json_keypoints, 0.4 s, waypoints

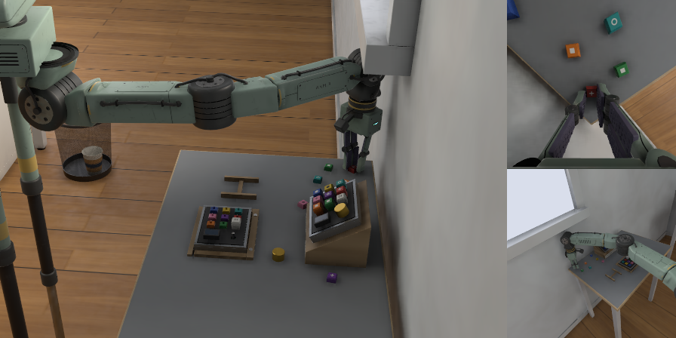R 910 41 824, 0 1 -100, -68 73 0, 18. Base. Camera 603 -1417 1694, 4 85 -52, 100 -3 2
{"arm": {"points": [910.2, 40.1, 944.1, 923.2, 27.4, 824.0, 897.5, 54.7, 824.2]}, "base": [0.0, 0.0, 0.000]}

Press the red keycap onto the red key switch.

{"arm": {"points": [910.5, 40.2, 943.8, 920.4, 30.3, 823.7, 900.5, 51.5, 823.9]}, "base": [-0.1, 0.0, 0.000]}
